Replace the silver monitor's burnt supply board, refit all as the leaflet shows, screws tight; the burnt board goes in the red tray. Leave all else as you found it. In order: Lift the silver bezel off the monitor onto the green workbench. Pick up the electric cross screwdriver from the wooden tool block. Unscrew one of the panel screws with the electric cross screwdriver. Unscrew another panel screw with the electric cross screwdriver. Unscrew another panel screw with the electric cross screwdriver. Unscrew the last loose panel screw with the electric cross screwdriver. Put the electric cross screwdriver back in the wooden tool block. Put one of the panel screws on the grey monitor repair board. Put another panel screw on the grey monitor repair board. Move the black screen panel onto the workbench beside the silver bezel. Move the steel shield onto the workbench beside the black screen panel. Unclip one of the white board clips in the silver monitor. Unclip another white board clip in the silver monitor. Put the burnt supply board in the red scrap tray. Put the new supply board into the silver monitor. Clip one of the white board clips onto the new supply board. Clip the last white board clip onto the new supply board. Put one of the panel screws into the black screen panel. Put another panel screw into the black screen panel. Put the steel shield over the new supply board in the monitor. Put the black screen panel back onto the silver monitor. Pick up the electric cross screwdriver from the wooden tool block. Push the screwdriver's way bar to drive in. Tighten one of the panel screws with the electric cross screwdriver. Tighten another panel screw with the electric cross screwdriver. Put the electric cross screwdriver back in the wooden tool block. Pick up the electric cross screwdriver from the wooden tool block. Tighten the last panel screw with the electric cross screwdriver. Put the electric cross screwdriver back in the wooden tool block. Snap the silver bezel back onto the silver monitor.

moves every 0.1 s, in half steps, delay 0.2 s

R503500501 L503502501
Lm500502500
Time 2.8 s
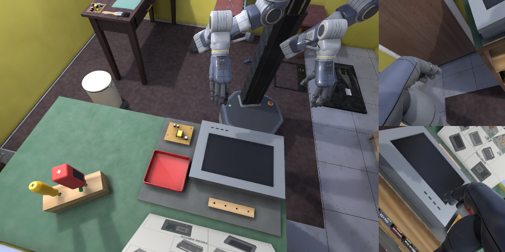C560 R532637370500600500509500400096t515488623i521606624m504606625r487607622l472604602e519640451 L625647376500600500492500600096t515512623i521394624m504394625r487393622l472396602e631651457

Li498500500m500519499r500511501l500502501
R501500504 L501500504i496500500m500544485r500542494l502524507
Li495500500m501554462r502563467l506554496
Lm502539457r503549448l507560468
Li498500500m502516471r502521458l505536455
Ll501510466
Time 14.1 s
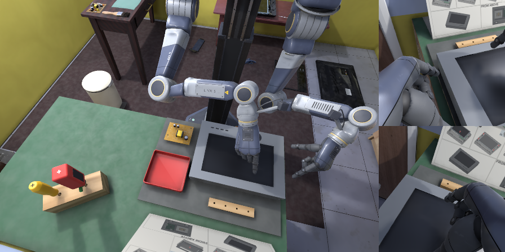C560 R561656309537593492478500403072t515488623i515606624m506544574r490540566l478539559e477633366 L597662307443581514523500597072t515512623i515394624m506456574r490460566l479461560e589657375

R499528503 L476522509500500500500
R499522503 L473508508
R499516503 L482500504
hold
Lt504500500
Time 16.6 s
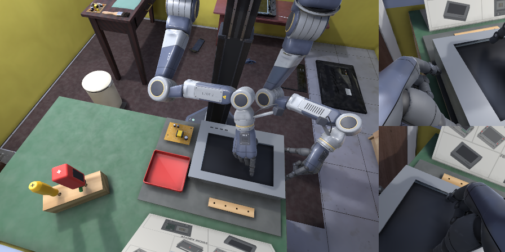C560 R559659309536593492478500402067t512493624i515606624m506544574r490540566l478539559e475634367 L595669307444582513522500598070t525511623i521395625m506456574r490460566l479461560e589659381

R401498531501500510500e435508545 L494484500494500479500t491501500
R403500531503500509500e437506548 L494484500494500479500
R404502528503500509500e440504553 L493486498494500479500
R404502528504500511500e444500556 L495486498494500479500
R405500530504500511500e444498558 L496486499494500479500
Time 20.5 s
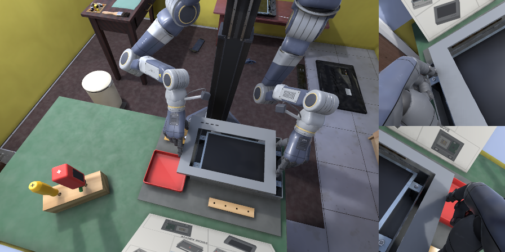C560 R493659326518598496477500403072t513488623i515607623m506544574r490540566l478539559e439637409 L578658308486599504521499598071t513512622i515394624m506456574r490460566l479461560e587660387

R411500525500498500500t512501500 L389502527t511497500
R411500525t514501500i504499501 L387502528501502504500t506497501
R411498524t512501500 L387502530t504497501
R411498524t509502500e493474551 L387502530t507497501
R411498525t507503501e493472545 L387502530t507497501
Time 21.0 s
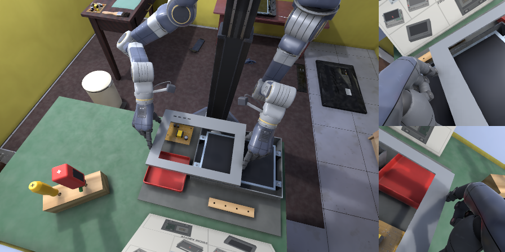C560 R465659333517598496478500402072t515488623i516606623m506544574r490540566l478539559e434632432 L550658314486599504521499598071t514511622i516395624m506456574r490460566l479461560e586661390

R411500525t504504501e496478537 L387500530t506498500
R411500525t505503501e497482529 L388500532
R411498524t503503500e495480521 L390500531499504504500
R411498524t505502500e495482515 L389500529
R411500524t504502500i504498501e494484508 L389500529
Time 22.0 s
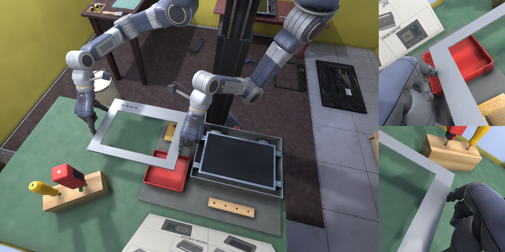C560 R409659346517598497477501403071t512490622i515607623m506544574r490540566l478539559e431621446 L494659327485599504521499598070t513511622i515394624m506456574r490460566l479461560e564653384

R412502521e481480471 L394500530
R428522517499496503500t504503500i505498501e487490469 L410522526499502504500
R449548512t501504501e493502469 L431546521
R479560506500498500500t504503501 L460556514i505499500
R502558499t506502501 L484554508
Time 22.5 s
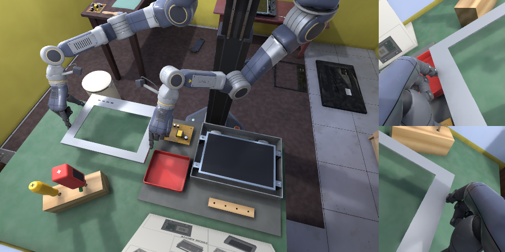C560 R383661353517599496477500403071t513489622i515605624m506544574r490540566l478539559e427617440 L467661334485599504521499598070t512511622i515395624m506456574r490460566l479461560e549643383

R512538498t506502501 L493536505
Rt505503501i506501500
Rt506502501i506502500 Li505499499
Rt505502501 Li505498499
Rt506502501i506502500
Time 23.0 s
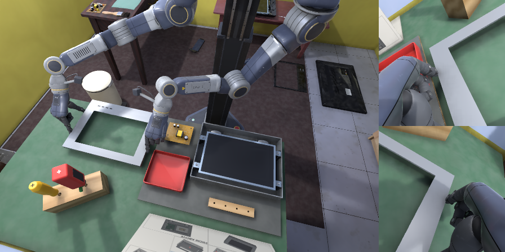C560 R378672354516599496477500403069t513489622i515603624m506544574r490540566l478539559e428621436 L463673335484599504521499598070t512511622i515395624m506456574r490460566l479461560e550643383

Rt505502500 Li505497499
Rt506501500
hold
Rt504501500 Li505496498
Rt506501500
R514502497t505501501 L494498506i505496498
R513512495497496499500t501501501i505499501 L494506506i505496498
R513524495497494499500t506500501 L494516508498500501500
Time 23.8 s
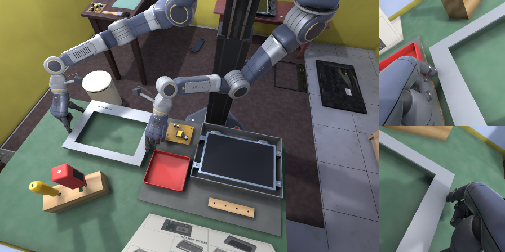C560 R378672354516599497477501403069t513491622i515606623m506544574r490540566l478539559e428621436 L463673335484599504521500598071t512511622i515394623m506456574r490460566l479461560e550644383

R513524495t506500500 L496518508i505496498
R513518495t502501500 L496514506
R514510497t506500500 L493506505
R514504497t505500500 Li504496498
Rt501501500
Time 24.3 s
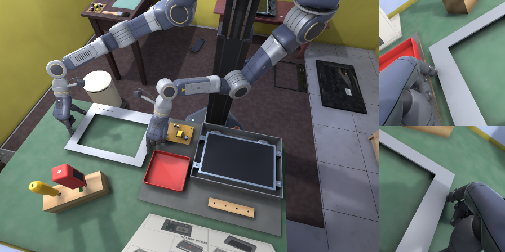C560 R378677353516599496478500403069t513491623i515606623m506544574r490540566l478539559e429623435 L463677335485599503520500598070t512510622i516393623m506456574r490460566l479461560e551644384

Rt506500500i505498501
Rt505500500
Rt506500500 Li504495498
hold
Rt505501500
hold
Rt501501500
Rt505501500
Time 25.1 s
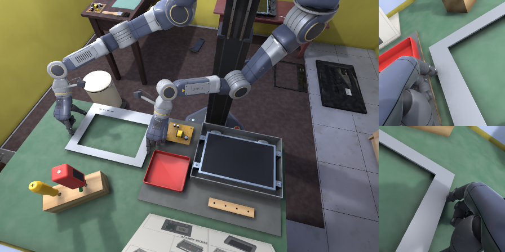C560 R378677353516599496478500403069t513491622i515606623m506544574r490540566l478539559e429623435 L463678335485599503520500598070t512510622i515393623m506456574r490460566l479461560e551644384

Rt501501500
Ri505498501
Rt506500500
R512500498499496498500t507500501
hold
Rt505501500i505497501
hold
Ri505497501
Rt504501501i505495502
R514500497t503501501i504494503
Rt504501501i505492503
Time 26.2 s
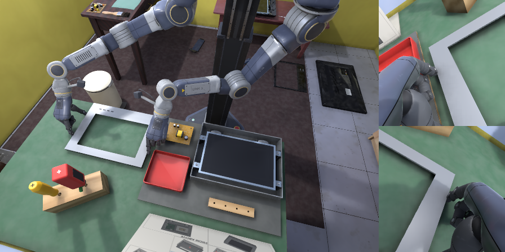C560 R378677353517599496478500403068t513491622i515605623m506544574r490540566l478539559e429623435 L463678335485599503520500598070t512510622i515392623m506456574r490460566l479461560e551644384

Rt506501501i505491503
hold
Rt504502500i505492502
Rt505502500i505492502
Ri505492502
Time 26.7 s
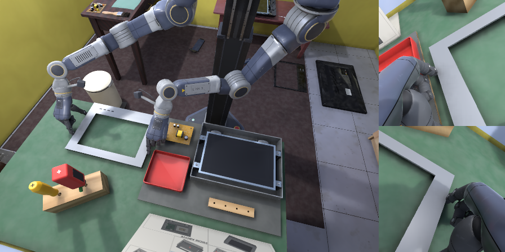C560 R378677353516599496477499403069t513489622i515602625m506544574r490540566l478539559e429623435 L463678335485599503520500598070t512510622i515392623m506456574r490460566l479461560e551644384

Rt505503501i505492502
Ri505491502
R506500498t503503501i505491503 L501496504
R496500501t505503501 L513496500
R492502503t503503501i504493502 L516498498
R493502505t502499501 L514500497t501498501
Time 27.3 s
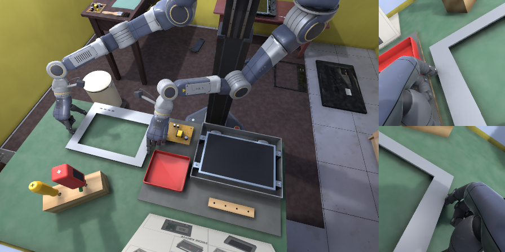C560 R378677353517598495478499403066t516490622i517597626m506544574r490540566l478539559e429623434 L464677335484599503521500598070t513510622i517392623m506456574r490460566l479461560e551645384

R495496504t501497500i502499500 L508498499t499498501i498500500
R499492503t500496500i498507499 L504494501t497501501i496502501
R503478501t497498500i496512497 L503480501t500503500
R503462503i495511497 L503462501t499504500
R501444504e487472511 L503446501t502503500
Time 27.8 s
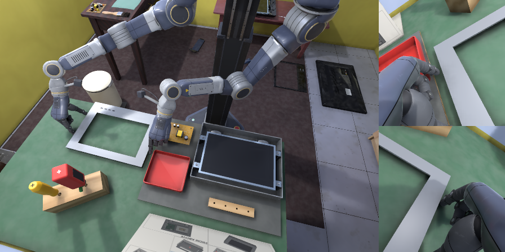C560 R376676354517598496479500402068t518487623i519597627m506544574r490540566l478539559e428622432 L466676335484599503521500598069t514509623i516394624m506456574r490460566l479461560e553646384

R501432502t499500500e484464510 L503434501
R503438501e487470507 L503438501t501500500
R503454501e491476503 L503454501
R503472501e494486500 L503474501t499500500
Lt499500500
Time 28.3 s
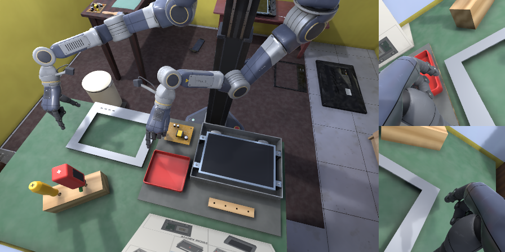C560 R376661354517598496479500402072t516487623i515605624m506544574r490540566l478539559e426616436 L466661335484599503521500598072t516513623i515394624m506456574r490460566l479461560e549643383

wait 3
L503500501
R504500501
R506500500 L504498501
hold
hold
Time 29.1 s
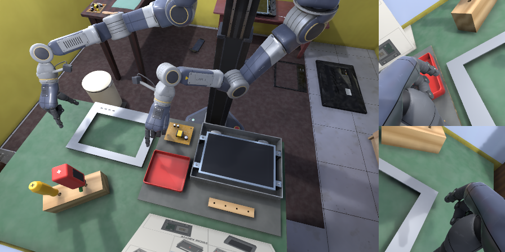C560 R376659354517598496479500402072t515487623i515605624m506544574r490540566l478539559e425614436 L466658335484599503521500598072t515512623i515394623m506456574r490460566l479461560e548642383

L503502501
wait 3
Ri502501500m500500510
Ri505501500m499511532
Ri507500500m499540546
Ri506500500m500553537
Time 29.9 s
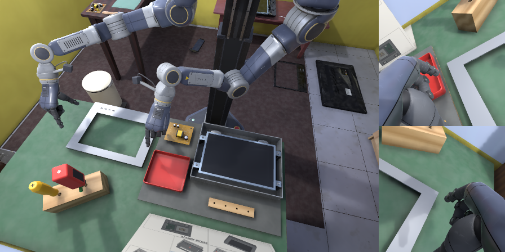C560 R376659354517598496479500402072t515488623i516606624m506543581r490540566l478539559e425614436 L466658334484599503521500598072t515512623i515394624m506456574r490460566l479461560e548642382

Rm501544516
Rm501525502
Ri501504499m501513500
hold
hold
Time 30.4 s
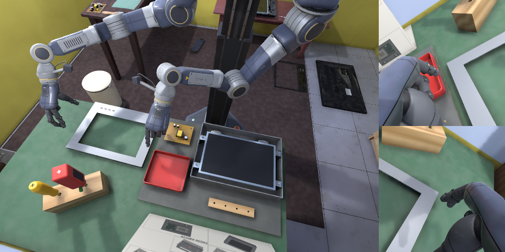C560 R376659354517598496479500402096t515488623i523602625m506602625r490540566l478539559e425614436 L466658334484599503521500598072t515512623i515394624m506456574r490460566l479461560e548642382

hold
R515486478501510502500t500503501i500496501m500497500 L533498499e513512508
R529470451503522503500t500511502i500488501m500488500 L567496497
R541458432504530505500t500511501i500489500 L594496496499500498500
R547452419504534505500t499512500i500493499m500489499 L608494493501500496500
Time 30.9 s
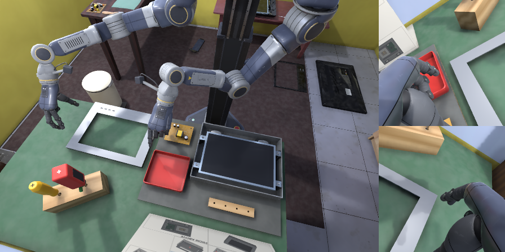C560 R378657350517599496474500404096t516489624i524601626m506604626r490540566l478539559e425614436 L470658334484599503521500598072t515512623i515394623m506456574r490460566l479461560e550643383

R549450412504534505500t499510499i500492499m500489499 L611494494501500496500
R547452413504534505500t500505500i500496500m500495500e479450446 L611496494499500496500
R547452413504534505500t500505500i500496500m500495500 L609496495499500496500
R548450415504534505500t500506500m500498500 L609494495501500496500
R547450413504534505500t501516499i500494500m500493499r500501498l501500498 L611494496500500494500
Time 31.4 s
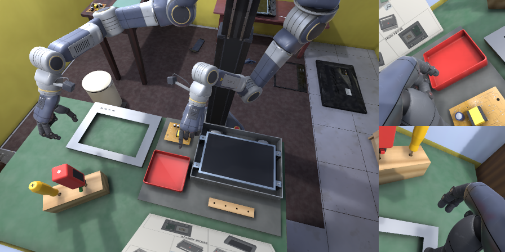C560 R390644327510599496445502416067t515506624i523587625m506588625r490540566l478539559e421605428 L499656332486599502521501598072t515512623i515394623m506456574r490460566l479461560e565654386

R547450413504534505500t500504500i500498500m500497500r500501500l501500500 L613494496
R547450413504534505500t500496500m500500501r500500501e516442390 L611494494501502496500
R548450415504534505500m500502501l500500501 L611496494501502496500
R545450414505534507500 L611496494501500496500
R546454415504532505500 L611494494499498496500
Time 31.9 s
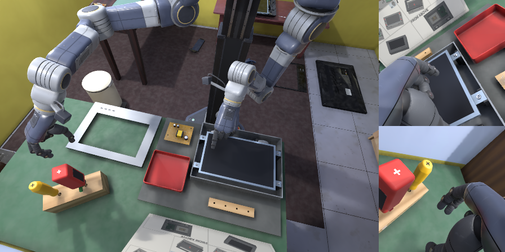C560 R403630303505600498421502438057t515512624i523584626m506584625r490540566l479539559e421591403 L530654331490599502522500598072t515512623i515394623m506456574r490460566l479461560e580660390

R541460430502528506500 L611494494499500496500
R531470451502520506500 L611496496501500496500
R517484477501510502500 L609494497501500496500
R505494496 L607494496499500496500
L607494496499500496500
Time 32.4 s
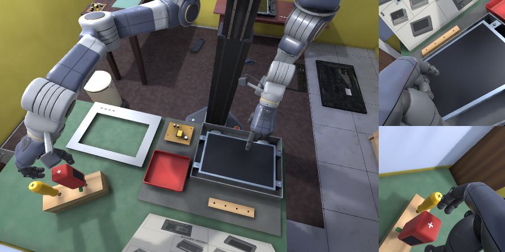C560 R413619284500600500409500459060t515509624i523584625m506584626r490540566l479539559e436581375 L560652329493600502522500598072t515512623i515394623m506456574r490460566l479461560e591662396

R501502502 L609496495501500496500
L611496494501500496500
L611496494499500496500
L611496494499500496500
L604496494499500496500
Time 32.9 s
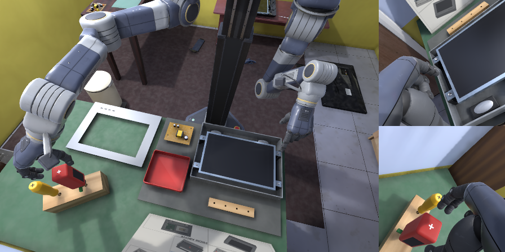C560 R413619284501600500408500460060t515509624i523584625m506584626r490540566l479539559e437581373 L590650328496600501522500598072t515512623i515394623m506456574r490460566l479461560e591662395

L580496497499500496500e518490455
L552498498501500496500e541496483
L540500500e547500496
L539500501e545500495
L540500500e540498494
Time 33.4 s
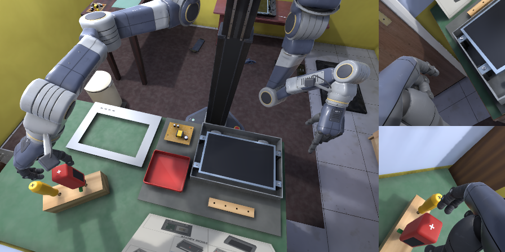C560 R413619283500600500408500460060t515509624i523584625m506584626r490540566l479539559e437580373 L612648326499600501522500598072t515512623i515394623m506456574r490460566l479461560e594660385

L546500498499500498500e540496494
L554498497e544494493
L549500500499498498500e538494493
L526500501e519496495
hold
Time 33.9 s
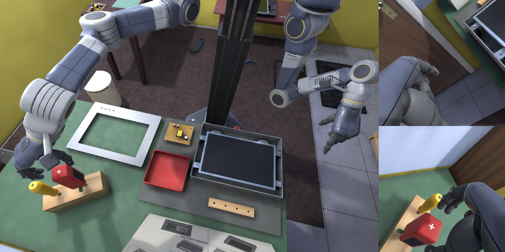C560 R413619283500600500408500460060t515509624i523584625m506584626r490540566l479539559e437581373 L624648326500600500522500598072t515512623i515394623m506456574r490460566l479461560e606659384

hold
hold
hold
hold
R499500504 L501504502
hold
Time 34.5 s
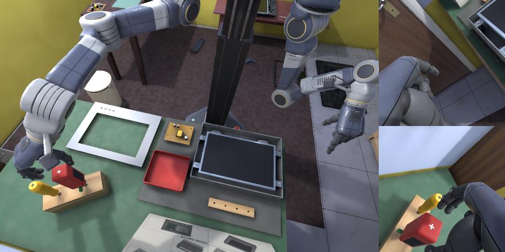C560 R413619283500600500408500460060t515509624i523584625m506584626r490540566l479539559e437581373 L626647326500600500521500598072t515512623i515394623m506456574r490460566l479461560e608659384

hold
hold
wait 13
R501502502500490500500
R501502502500480500500
R501500502500474500500
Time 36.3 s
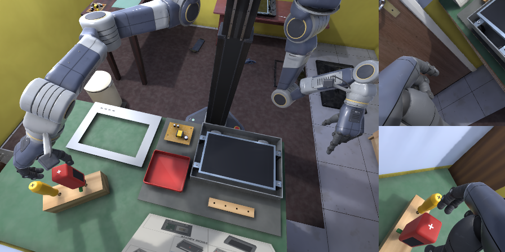C560 R412619284500600500408500460060t515509624i523584625m506584626r490540566l479539559e437581374 L626648326500600500521500598072t515512623i515394623m506456574r490460566l479461560e608659384

R501500502500470500500
R501500502500468500500e486498520
R501500502498468501500
R501500502498470501500
R503502501500470500500
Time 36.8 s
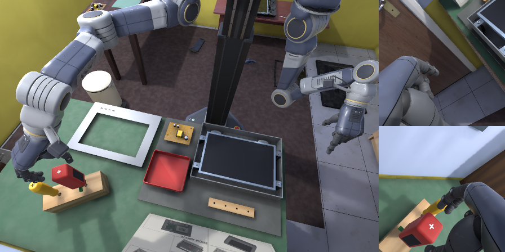C560 R412619283500600501421501438060t515509624i523584625m506584626r490540566l479539559e433582378 L626648326500600500521500598072t515512623i515394623m506456574r490460566l479461560e608659384

R502502499500470500500
R500502500500470500500 L501502502
R499500503499468498500
R501500502499468498500
R501500502498470501500
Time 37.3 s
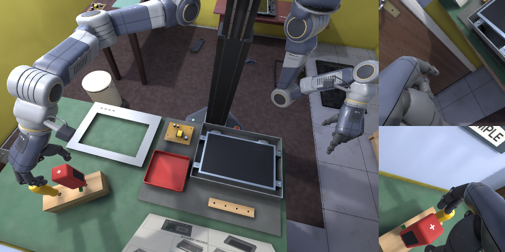C560 R412619283500600500443500418060t515509624i523584625m506584626r490540566l479539559e430584382 L626648326500600500521500598072t515512623i515394623m506456574r490460566l479461560e608659385

R501502502498470501500
R501502502500470500500
R503500501500470500500
R503500501500468500500
R503502501500468500500
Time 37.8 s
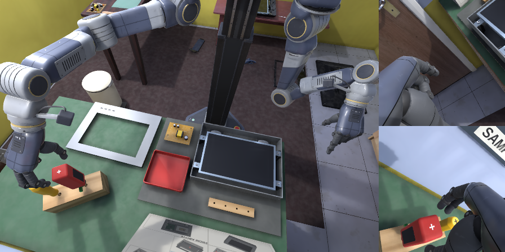C560 R412619283500600500469500405060t515509624i523584625m506584626r490540566l479539559e429587384 L626648326500600500521500598072t515512623i515394623m506456574r490460566l479461560e608659385

R503502501500470500500
R503500501500470500500
R503500501500468500500
R501500502500468500500
R501500502500470500500
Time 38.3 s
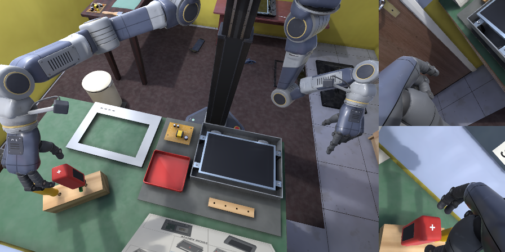C560 R412619283500600500499500400060t515509624i523584625m506584626r490540566l479539559e431588381 L626648326500600500521500598072t515512623i515394623m506456574r490460566l479461560e608659385

R501500502500470500500
R501500502498470501500
R503506503499470503500
R504530505501478502500
R506556504500486500500
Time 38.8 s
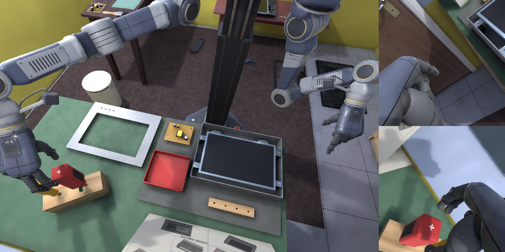C560 R412619282500600500528500404060t515509624i523584625m506584626r490540566l479539559e437585373 L626648326500600500521500598072t515512623i515394623m506456574r490460566l479461560e608659385

R501566504
R501560502
R501536504
hold
hold
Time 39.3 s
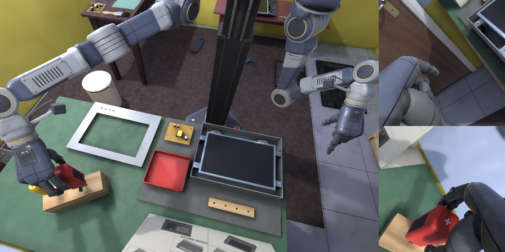C560 R412633282500600500539500408060t515509624i523584625m506584626r490540566l479539559e441588369 L626648326500600500521500598072t515512623i515394623m506456574r490460566l479461560e608659385

hold
hold
hold
R504502505
hold
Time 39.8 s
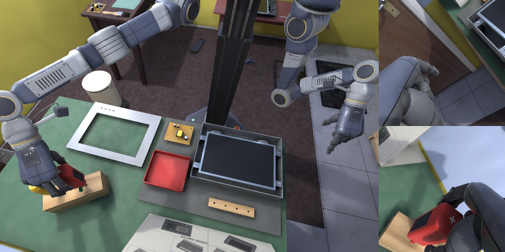C560 R412634282500600500539500408060t515509624i523584625m506584626r490540566l479539559e441589369 L626648326500600500521500598072t515512623i515394623m506456574r490460566l479461560e608659385

hold
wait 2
Rt500505500i500497500m500496500
Rt500506500i500495500m500495500
Rt500506500m500495500
Rt500505500i500495500m500495500
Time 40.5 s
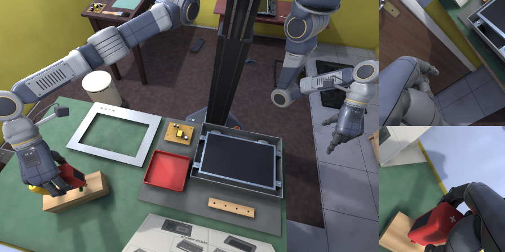C560 R412634282500600500539500408056t515511624i523582626m506582626r490540566l479539559e440590370 L626648326500600500521500598072t515512623i515394623m506456574r490460566l479461560e608659385

Rt500504500i500495500m500494500
Rt500504500i500495500m500494500
Rt500503500i500495500m500494500
Rt500504500i500495500m500494500
Rt500499500i500495500m500500499
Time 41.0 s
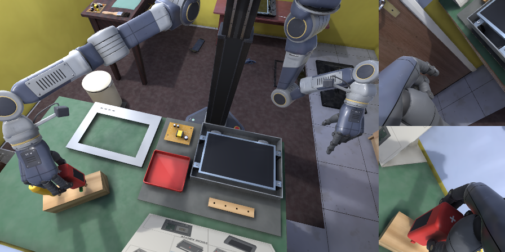C560 R412634282500600500539500408041t515518624i523574626m506574626r490540566l479539559e440590370 L626648326500600500521500598072t515512623i515394623m506456574r490460566l479461560e608659385

Rt500506499i500497499m500496498r500500499
Rt501522495i499491497m500489496r500500497l500500498
Rt503537488i498484495m499483494
Rt504541485i498481494m499481492r500500497l501500497
Rm499480492r500500497
Ri498480494r500500497l501501498
Rr500500497l500500498
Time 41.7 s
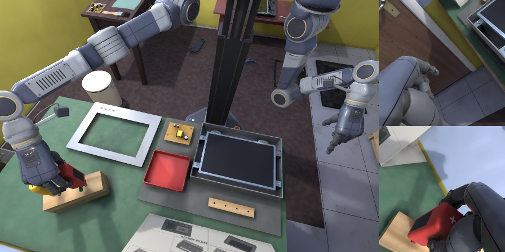C560 R412634282500600500539500408036t515520624i523571625m506571625r490540563l479539557e440590370 L626648326500600500521500598072t515512623i515394623m506456574r490460566l479461560e608659385

Rr500500497l500500498
hold
Rr500501497l500501498
hold
hold
Rr499501499l500501499
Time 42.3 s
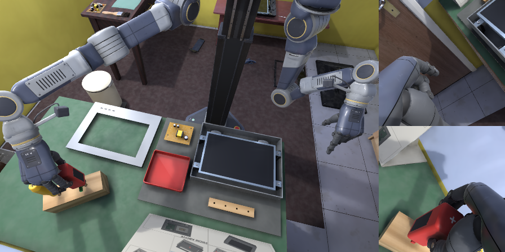C560 R412634282500600500539500408036t515520624i523571625m506571625r491540558l479540553e440590370 L626648326500600500521500598072t515512623i515394623m506456574r490460566l479461560e608659385

hold
hold
Rr500502499l500501499
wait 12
R501500508 B500499502
R497500514500502500500 B500496506
R493500522500504500500 B500493510
R490500527500506500500e470514534 B500491513
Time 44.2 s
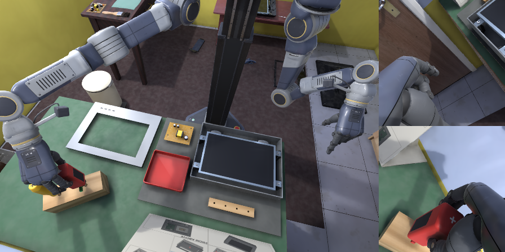C560 R412634282500600500539500408036t515520624i523571625m506571625r490543556l478542551e440590370 L626648326500600500521500598072t515512623i515394623m506456574r490460566l479461560e608659385

R488500532500508500500e467512544 B500490516
R487500534500508500500 B500488519
R488500536500508500500 B500487520
R486500537500508500500 B500486521
R486500537499508498500 B500487520
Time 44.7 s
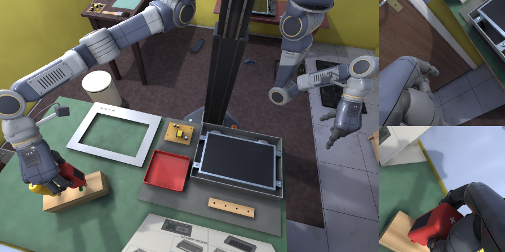C560 R412634283499600500539500408036t515520624i523571625m506571625r490543556l478542551e429595376 L627648331500600500516500599072t515512623i515394623m506456574r490460566l479461560e605659389

R487500534500506500500 B500487519
R489500529500506500500 B500489517
R492500524500506500500 B500491515
R495500521 B501493511
R498500513502502499500 B501495507
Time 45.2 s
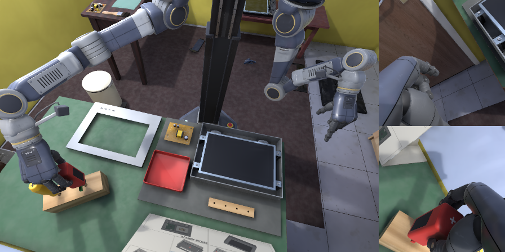C560 R412634283500600500539500408036t515520624i523571625m506571625r490543556l478542551e420599378 L627648339500600500508500600072t515512623i515394623m506456574r490460566l479461560e601659394

R498500507 B500498504
hold
hold
hold
hold
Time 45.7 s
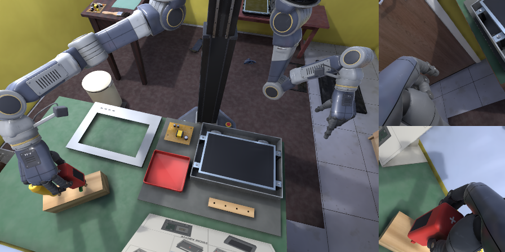C560 R412634282500600500539500408036t515520624i523571625m506571625r490543556l478542551e418600378 L627648341500600500506500600072t515512623i515394623m506456574r490460566l479461560e600659396

hold
hold
hold
hold
hold
hold
hold
hold
hold
hold
Rt503540485i498481495
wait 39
R501470504
R501438504
R503416501
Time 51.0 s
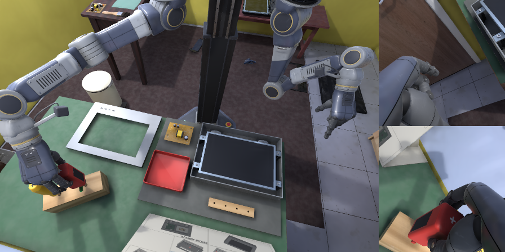C560 R412634283500600500539500408036t515520624i523571625m506571625r490543556l478542551e418600378 L627648341500600500506500600072t515512623i515394623m506456574r490460566l479461560e600659396

R510412503
R538430512500502500500e495466504
R570456517500504500500e490492519
R594482524500504500500e488510521
R604496524500504500500e491516522
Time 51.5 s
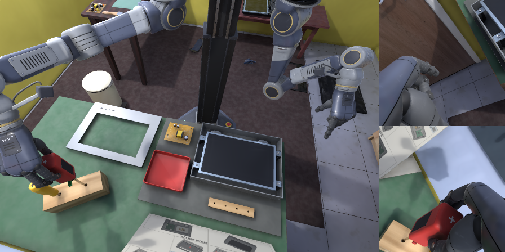C560 R415615283500600500539500408036t514520624i523571625m506571625r490543556l478542551e417591377 L627648341500600500506500600072t515512623i515394623m506456574r490460566l479461560e600659396

R607504525500506500500e494508513
R609502525500506500500e498508507
R609504527502504499500e502502495
R609502525502504499500e506498487
R609500525499506498500e508492482
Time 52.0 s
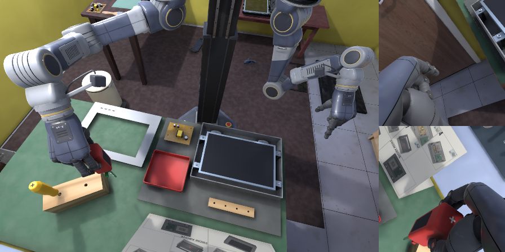C560 R443614290499600500534500406036t514520624i523571625m506571625r490543556l478542551e415594382 L627648341500600500506500600072t515512623i515394623m506456574r490460566l479461560e600659396

R609500527499506498500
R608502527500504500500
R607502525500504500500
R607504525502506499500e530480453
R607502525502506499500e535474449
